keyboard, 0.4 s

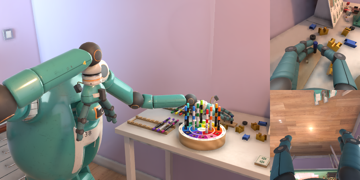R -143 430 893, 0 100 0, 60 1 80, 126, tips 0 -75 146, 12 74 147, -12 74 147. L 480 720 1533, 90 42 -14, -16 0 -99, 8, tips 0 14 146, 12 -12 147, -12 -11 147. Base. Camera 764, -2 33 94, 100 5 0

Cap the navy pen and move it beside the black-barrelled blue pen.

L> r4 x8 thumb 0 -4 -1 index 0 0 -1 middle 0 0 -1
